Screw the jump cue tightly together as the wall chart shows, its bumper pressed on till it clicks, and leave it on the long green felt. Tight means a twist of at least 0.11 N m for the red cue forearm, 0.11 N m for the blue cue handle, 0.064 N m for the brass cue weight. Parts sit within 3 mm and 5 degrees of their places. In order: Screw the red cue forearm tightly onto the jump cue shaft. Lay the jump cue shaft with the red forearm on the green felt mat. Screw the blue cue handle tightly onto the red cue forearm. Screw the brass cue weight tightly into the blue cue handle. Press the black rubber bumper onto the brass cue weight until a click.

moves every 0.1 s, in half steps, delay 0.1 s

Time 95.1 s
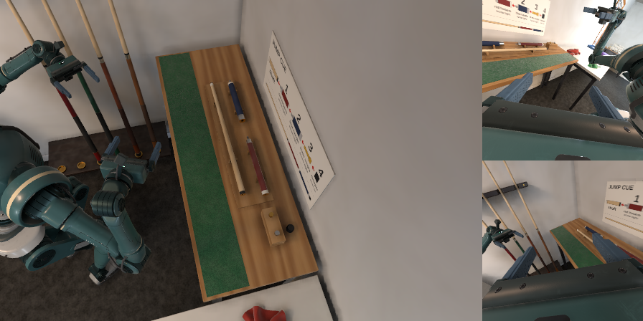C562 R440710371513525596599498487110e433769302 L371749450574521436438486423110e266773470

hold
R500494500 L500494500
R500482500e500482500 L500482500e500482500
R500466500e500466500 L500464500e500464500
R500454500e501454498 L500452500e500456502
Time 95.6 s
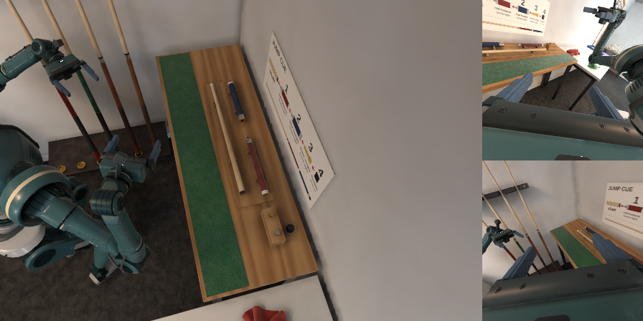C562 R440705371513525596599498487110e433765302 L371745450574521436438486423110e266769470

R500452500e503452497 L500454500e502458501
R500456500e502456500 L500458500e500460500
R500460500e500460500 L500460500e500460500
R500466500e499466502 L500466500e498462499
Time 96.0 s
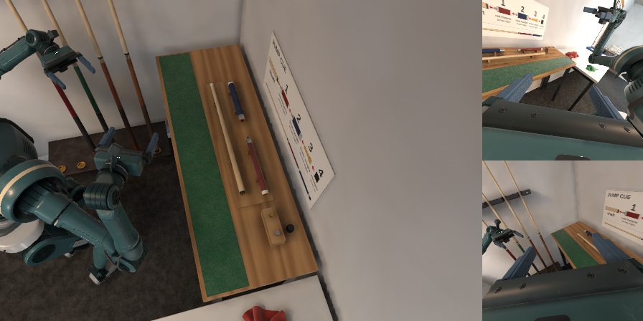C562 R440695371513525596599499487110e434755302 L371735449574521437438486423110e266760470

R500480500e495480505 L500480500e497472497
R500494500
hold
hold
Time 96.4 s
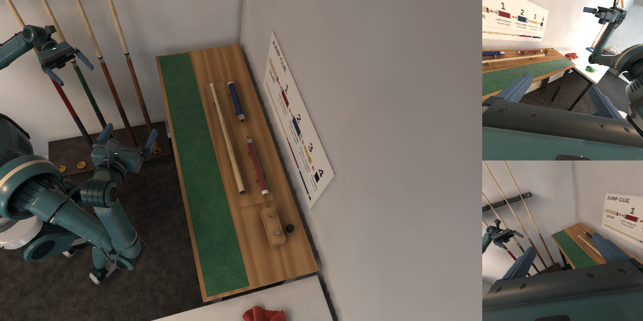C562 R440693371513525596599498487110e433753302 L371733449574521436438486423110e266757470

hold
hold
B501499499
B502496495
B505492489
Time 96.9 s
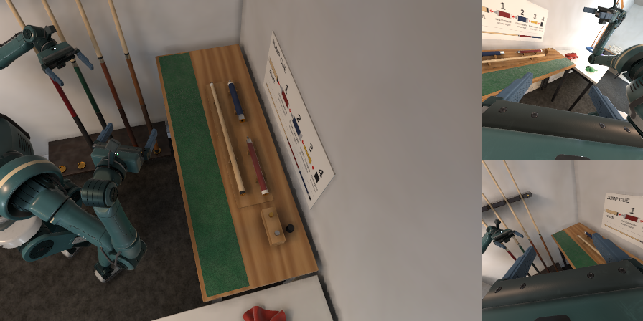C562 R440693371513525596599498487110e433753302 L372732449574521436438486423110e267757470

B508488484
B511483479
B513479474
B515476469
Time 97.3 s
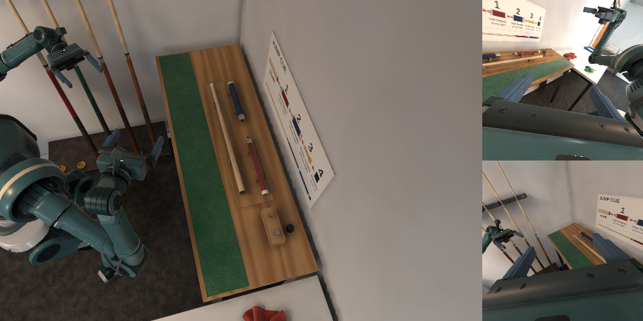C562 R448693363518525595598498481110e438753294 L384732446571521432434486426110e283757472

B517473465
B519470461
B520468458
B521465455
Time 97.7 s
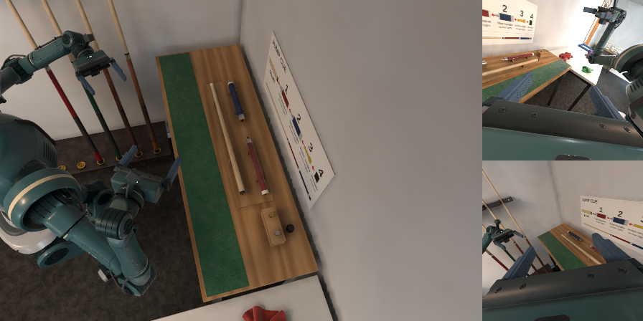C562 R462693347529525592596498471110e445753279 L407733436563521425426486434110e311757474

B522463453
B523462452
B523462451
B523461450
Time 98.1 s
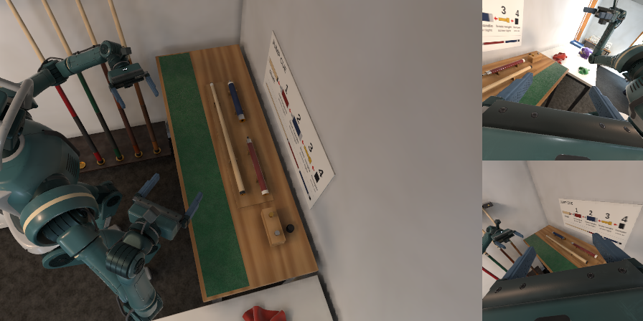C562 R478693324542525587590499457110e451753258 L437733420551521417417486446110e348757471

B523461450
B523462452
B522464453
B521465456
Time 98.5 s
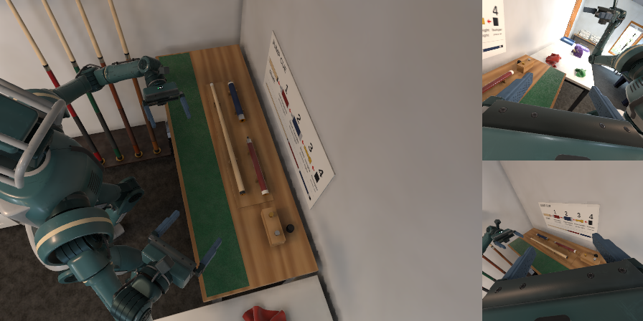C562 R491693298554525580583498444110e454753237 L464732399538521410410486459110e383757463

B519468459
B518470461
B517473465
B515477470
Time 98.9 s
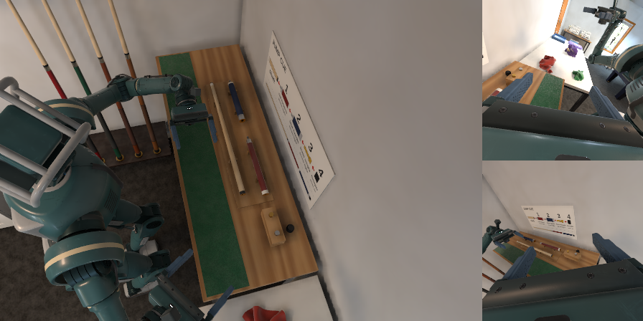C562 R498693275564525573575499434110e454753220 L484732378526521406406486470110e411757453

B513480474
B510484479
B507488485
B505493490
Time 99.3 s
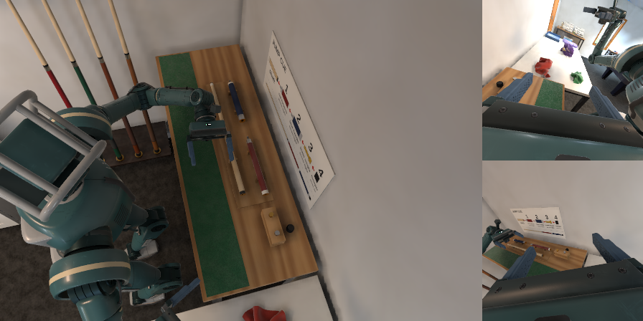C562 R501693261569525568570499429110e453753211 L495733365519521404404485477110e425757446

B502497495
hold
hold
hold
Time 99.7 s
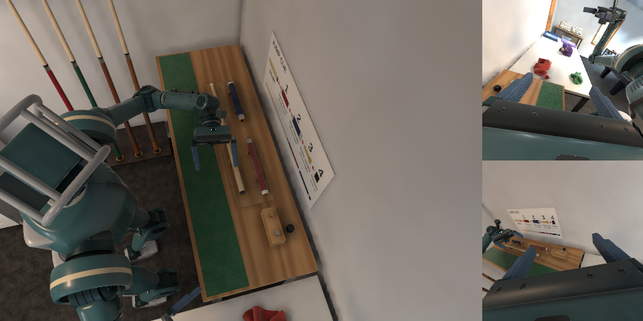C562 R501693259570525567569498428110e452753210 L496732363518521404403486479110e427757445

hold
hold
hold
R504512509500494498460 L508512508508498498460
R510528522500488498460 L519526518517494494460
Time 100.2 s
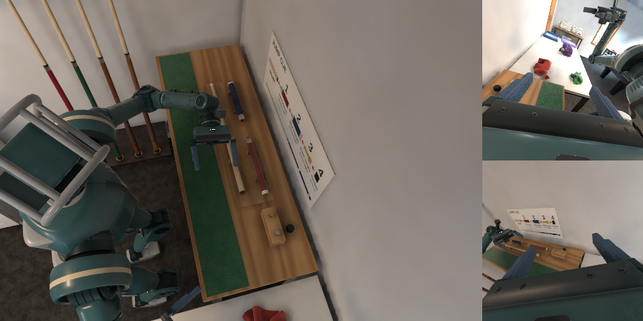C562 R501693259570525567570498428110e452754210 L496733363518521404403486478110e427756445

R518548539499478496460 L533546531530490490460
R522564554500470492460 L546564544544486487460
R527578563501464489460 L558580555556484486460
R530586569501460489462 L566590565564484485461
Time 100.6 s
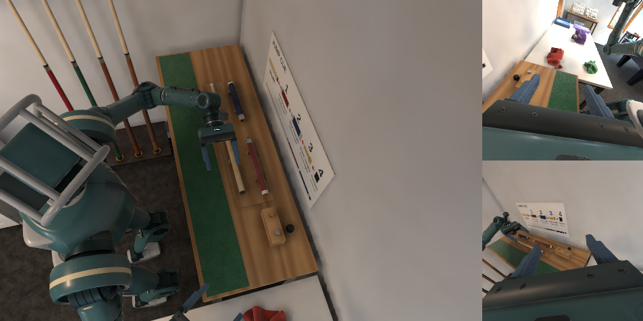C562 R505705268557522579581495442078e452767219 L505744371529544415405501468076e428751447

R531588571501460489500 L570594573568484484500
R530586569503462489500 L568592573571488486500
R530588569503460487500 L565592574572490490500
R530586567505462486500e509538560 L561588569566490493500
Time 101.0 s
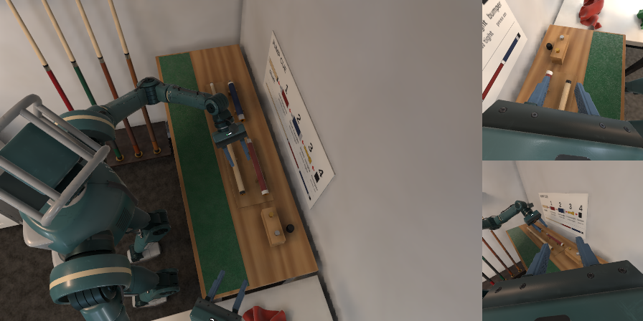C562 R512724284532516593594488469044e452779231 L519765387542576451410528467041e434746446

R530586567507462486500e516532562 L546582552550494495500
R530588567507462486500e521524559 L529574534534498497500
R532588566507462486500e527514557 L512558515518498499500
R532588566509462485500e535508557 L503540503
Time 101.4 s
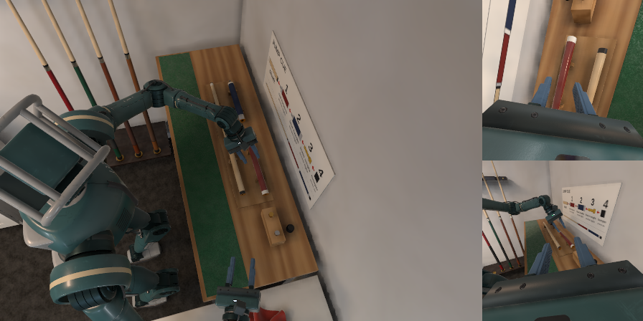C562 R519744299505509600598478497045e456784245 L528782397545587480412540476041e438747443

R531588564511464485500e542502557 L500520500
R528586561511466487500e543494555
R520580553508474490500e532494545
R509572543505484495500e517498535
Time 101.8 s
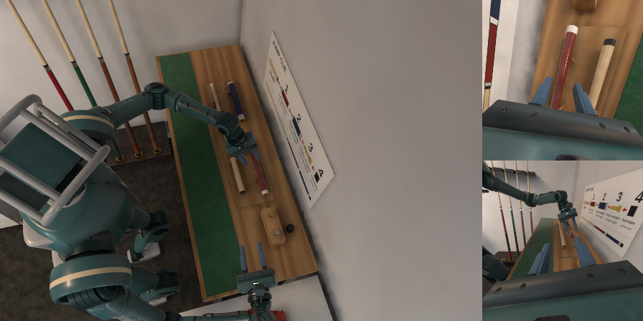C562 R525762313478500598592468521045e465784257 L528786398545587481412541476041e438748443

R502554531e504504522
R498534517
R500516506
hold
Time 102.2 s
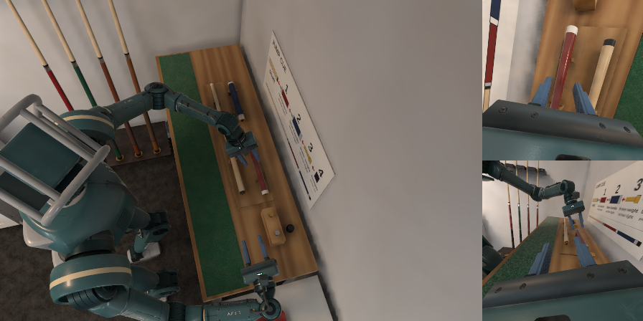C562 R525773319474499596591466525045e465784260 L528786398545587481412540476041e438748443

hold
hold
L507520511500502500500
L516542521
L524554512
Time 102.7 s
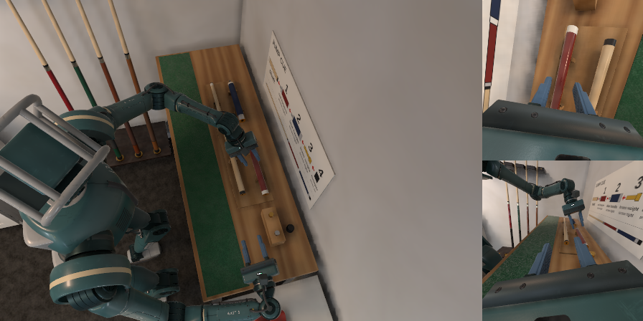C562 R525773319474500597591466524045e465784260 L529789399545587481412540477041e437750442

L527552499
L523546492
L516534492
L509518496
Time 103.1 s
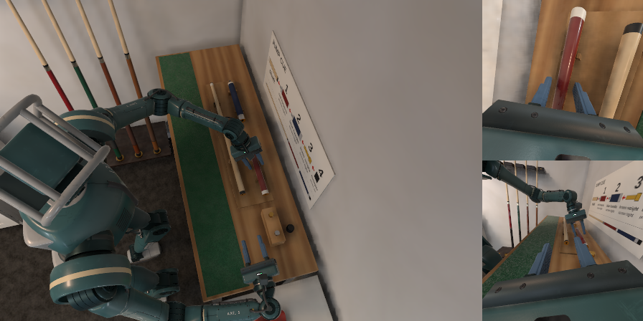C562 R525773319474500597591466524045e465784260 L534799399545587481411540477041e440753438

hold
L500500500
L500500500500500498460
L500500500500500500460
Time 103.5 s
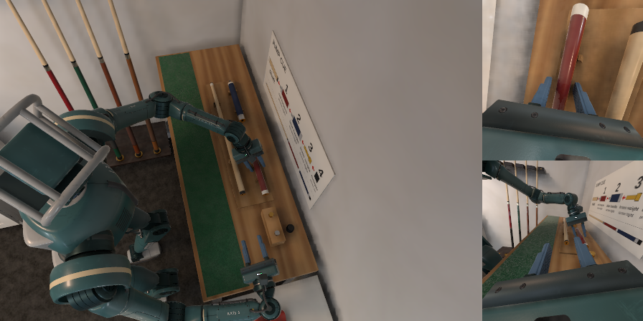C562 R525773319474500597591466524045e465784260 L535801399545587481412541477041e440754437

L500500500500500500464
hold
hold
hold
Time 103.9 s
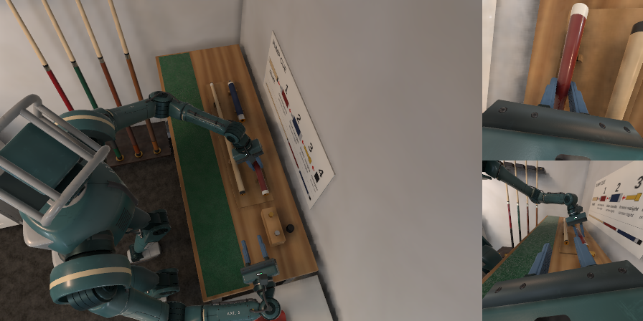C562 R525773319474500597591466524045e465784260 L535801399545587481412541477023e440754437

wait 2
L500480500
L498458499e504478509
L493434489e505470513
L486424477e505472511
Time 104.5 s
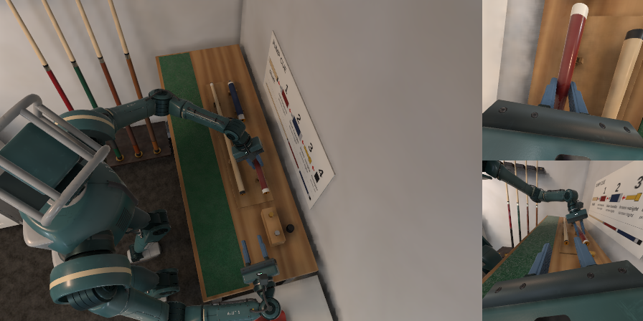C562 R525773319474500597591466524045e465784260 L534793398545587481412541477023e441750439

L472434454500500498500
L458452434501500498500
L453468423501500498500
L452474417501500498500
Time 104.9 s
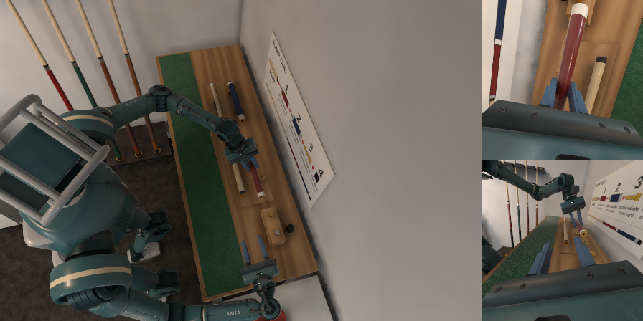C562 R525773319474500597591466524045e465784260 L526781385547586481413543477023e442748439

L449478416501500498500
L452478417499500496500e520502480
L464480418e528500472
L478484421500500498500e537502459
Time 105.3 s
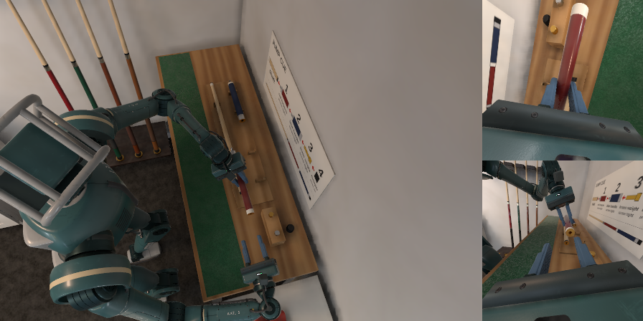C562 R525773319474500597591466524045e465784260 L517776367549585482414545477023e446749435

L490492438e532502463
L500498461
L504498483500500500500
L502498493
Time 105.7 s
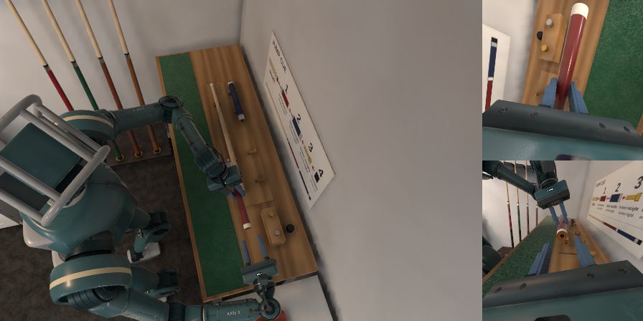C562 R525773319474500597591466524045e465784260 L516775357550585482414545477023e452749428

hold
hold
R493496520500498500500
R485492545
R481494563
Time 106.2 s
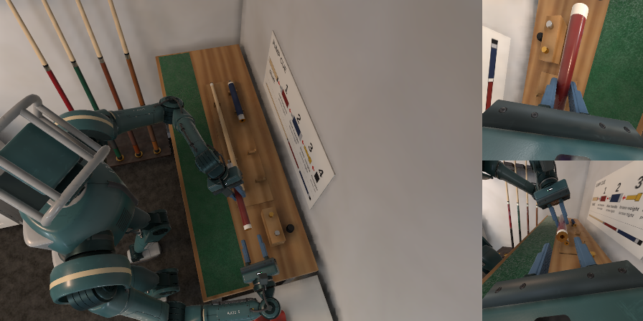C562 R524772322473500596591466525045e464785262 L516775357550585482414545477023e452749428

R480498567
R484498560
R487498547
R492500525
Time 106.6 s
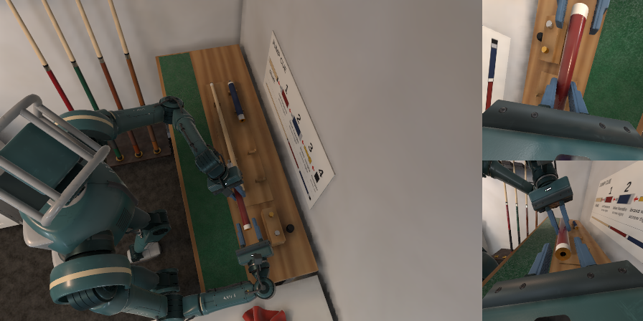C562 R520772336473500596591466525045e463787267 L516775357550585482414545477023e452749428

hold
hold
R501500498500500500460
R502500500500500500460
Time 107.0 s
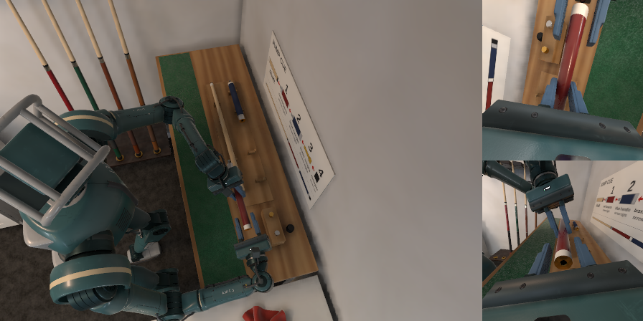C562 R519772338473500596591466525045e462787268 L516775357550585482414545477023e452749428

R500500500500500500460
R500500500500500500467
hold
L500500500
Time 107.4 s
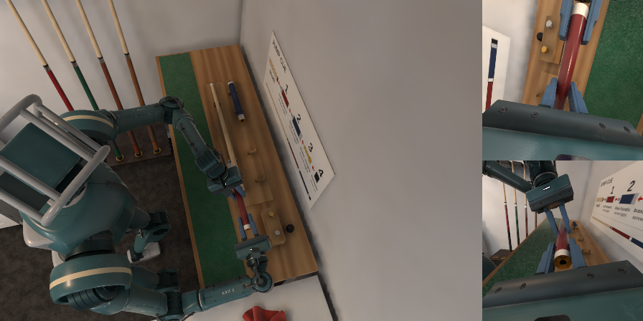C562 R519772338473500596591466525025e462787268 L516775357550585482414545477023e452749428

hold
hold
L500500500500500500519
hold
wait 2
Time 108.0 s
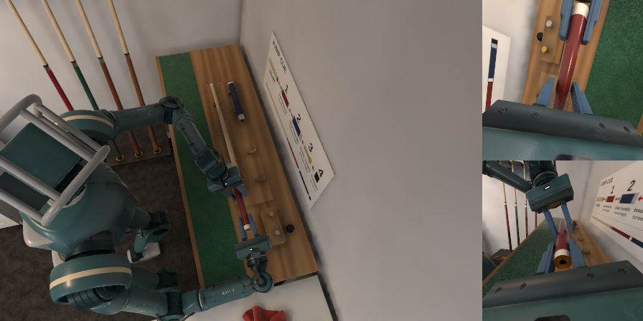C562 R520772338473500596591466526025e463787267 L516775357550585482414545477041e452749428

R503498489 L494492501
R510500466e504496491 L487478505
R522504441500500498500e513490478 L480472520499500502500
R535510419495500497500e524480465 L478478537493502506500
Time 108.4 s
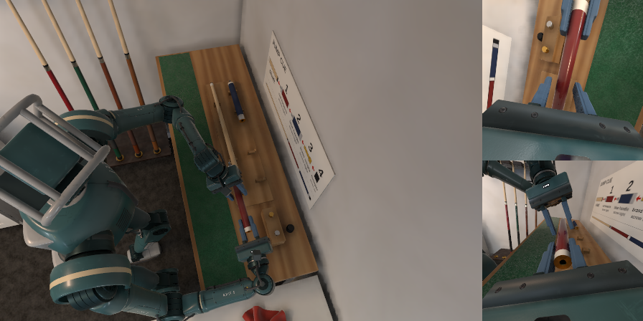C562 R521772333473500596591466526025e464786265 L514772358550585482414545477042e451748430

R547516411491500498500 L481494556488504511500
R556522413487500497500 L488516575484504517500
R552522429489500497500e545454457 L498534579482506517500
R538518449491500498500e535460466 L502546574481506515500
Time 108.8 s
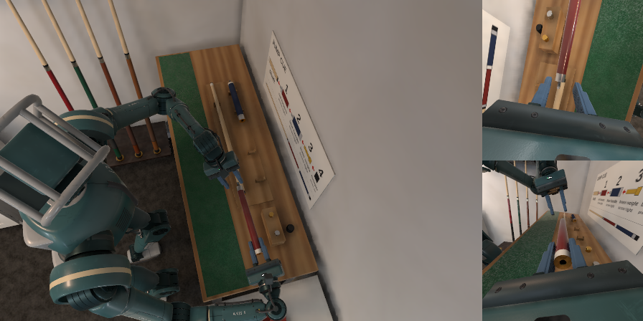C562 R532776314473508596590466528025e473777256 L511773372541587472410535475042e439749441

R523512469 L507552550485504512500
R510504489498500499500 L515560519490502509500
L517556496
L515542486
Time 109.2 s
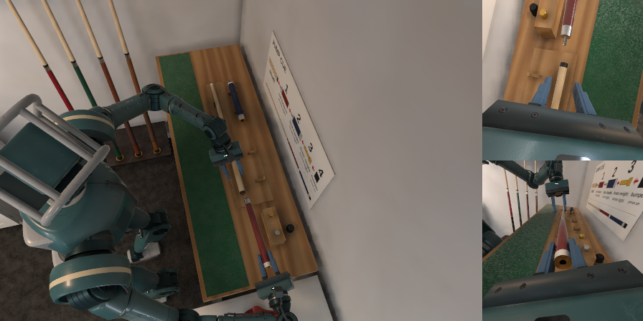C562 R536778308473511596589466529025e476774254 L513785380533587462406524474042e435753442

L510524489500500500500
L503510495
hold
hold
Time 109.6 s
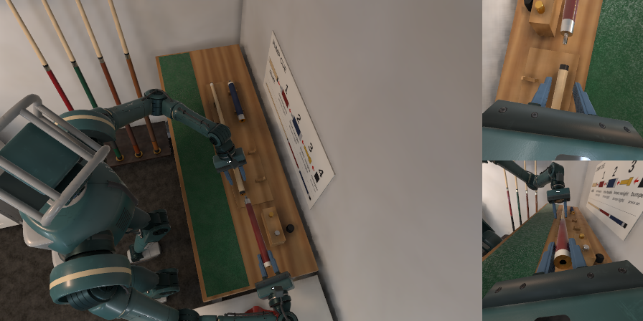C562 R536778308473511596589466529025e476774254 L515789378533587462406524475042e436755440

hold
L507514496
L512530491
L513536486
L512534484
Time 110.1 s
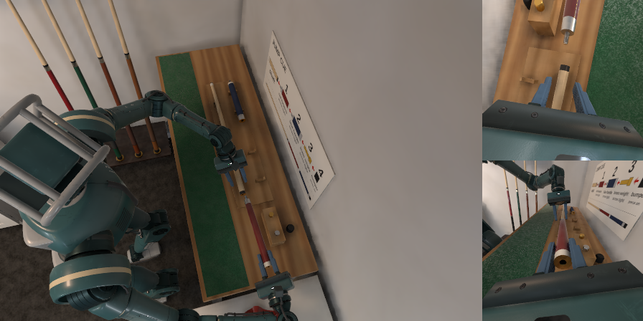C562 R536778308473511596589466529025e476774254 L516794377533587462406524475042e437757438

L513530486502500500500
L510524489
L505514495
Le502496501
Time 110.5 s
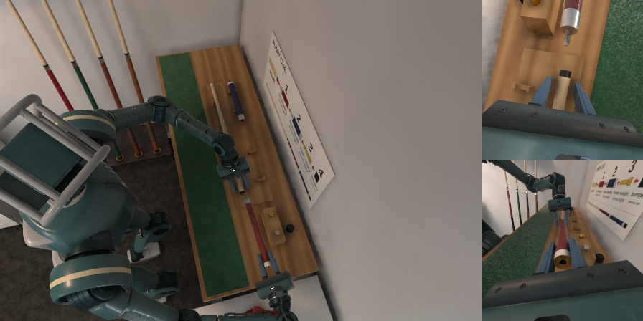C562 R536778308473511596589466529025e476774254 L519800374532587463406524475042e438759435

hold
L500498500500500500460
L500498500500500500460
L500500500500500500462
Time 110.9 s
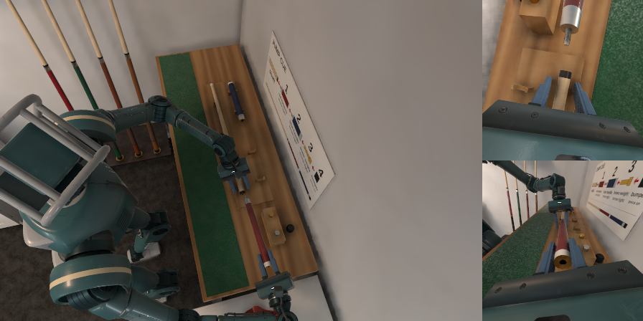C562 R536778308473511596589466529025e476774254 L519800374532587463406524475033e439758436

L500500500
hold
hold
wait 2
R498498507 L500486500496500499500
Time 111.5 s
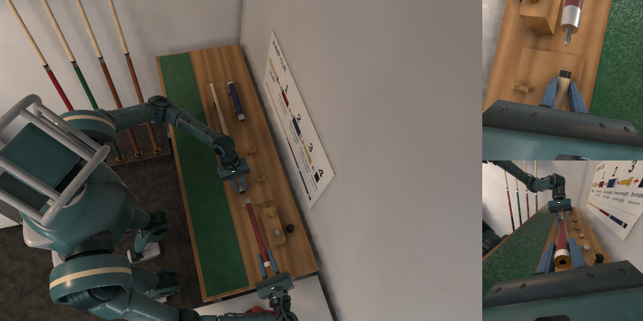C562 R536778308473511596589466529025e476774254 L519800374533587463406524475021e439758436

R493498514 L498472500491500498500
R492498518 L499458502487500497500
R494498518500502500500 L499452502484500496500
R497500511 L500458500487500497500
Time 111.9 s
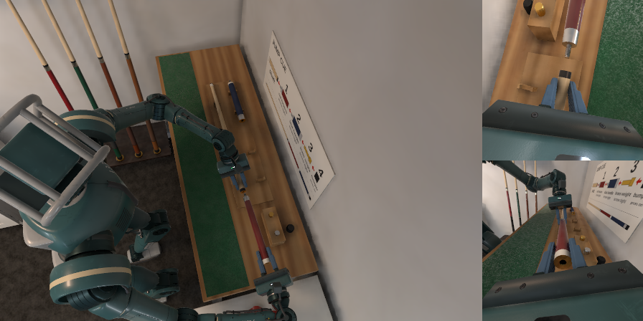C562 R535778312473512596589466529025e474776255 L518792374534583456407524473021e437757438

L500472500491500498500
L500486500
hold
hold
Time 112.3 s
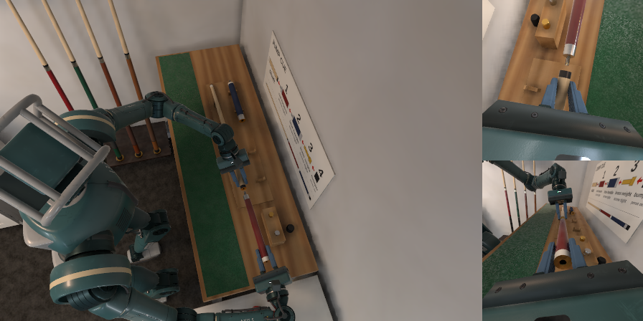C562 R535778312474512596590466529025e474776255 L518788374535581453407524472021e436756439

hold
L501500498
L502500493
L504500491
L504500491
L502500491
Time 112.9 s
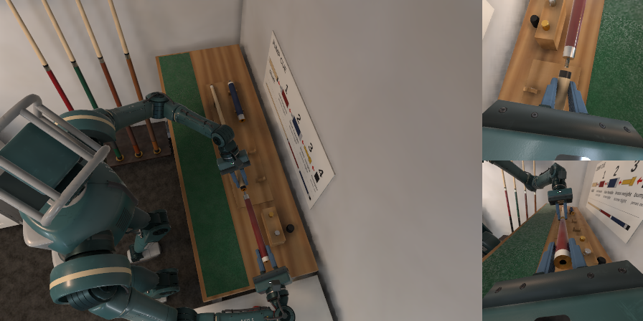C562 R535778312474512596590466529025e474776255 L519788373535581453407524472021e437757438

L502500491
L503498489
L503498489
L502500491
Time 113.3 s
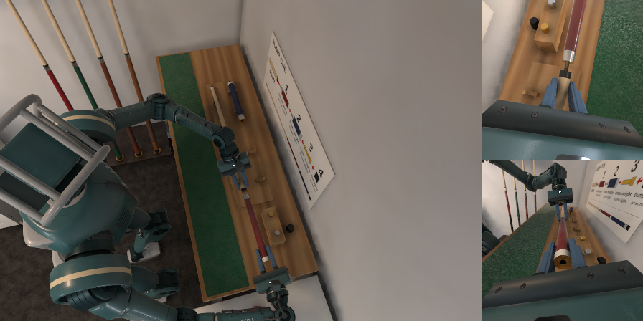C562 R535778312474512596589466529025e474776255 L520788371535581453407524472021e439757437

L502500491
L502498491
L502498491
L502498491
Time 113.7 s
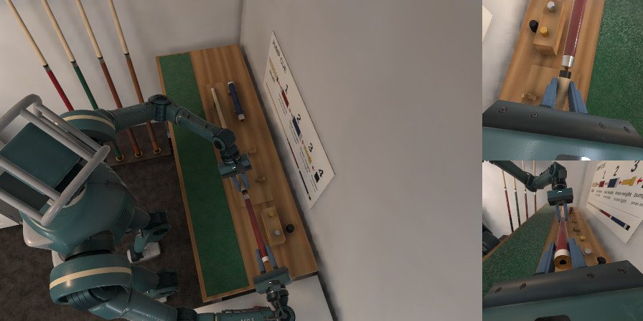C562 R535778312474512596590466529025e474776255 L520787369535581453407524472021e440757436

hold
hold
hold
R499498502489504546500
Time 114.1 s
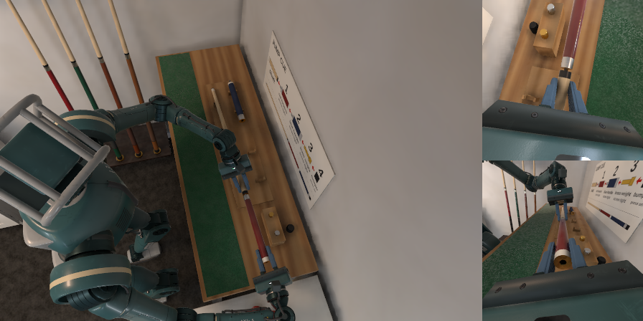C562 R535778312474512596590466528025e474776254 L520787368535581453407524472021e440757435

R499498502476510593500
R500498502471512611500
R501498504471512611500
R499500502471512611500e501498496
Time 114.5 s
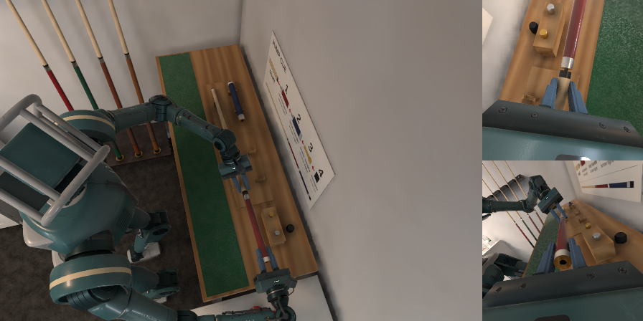C562 R535778312473511596588543520025e475774252 L520787368535581453407524472021e440757435

R499500502471514611500
R499500502471514611500
R499500504471512611500
R499500504471512611500
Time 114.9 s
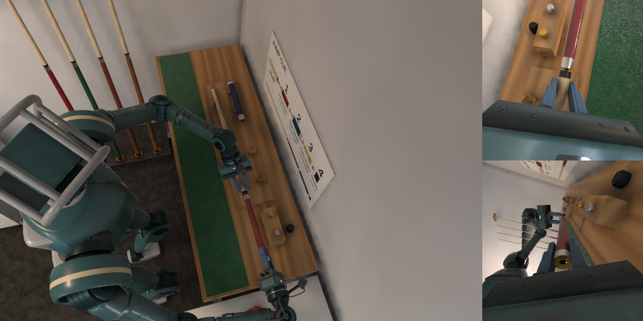C562 R535778312473510596527596497025e475774250 L520787368535581453407524472021e440757435

R499500502469512611500e500496494
R499500502469512611500
R499500502469512611500
R497500503469512611500
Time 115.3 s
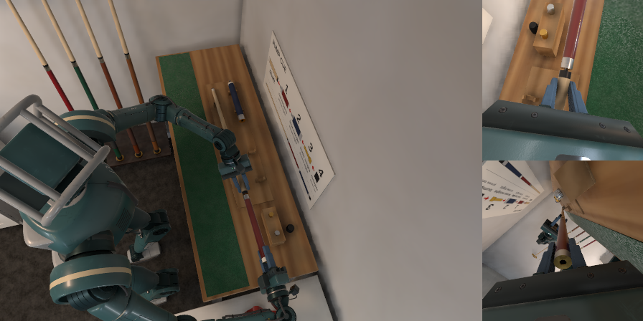C562 R535778312473510596446581477025e475772248 L520787368535581453407524472021e440757435

R497500503468512609500
R497500503469512611500
R497500503469512611500e500492492
R497498503469512611500
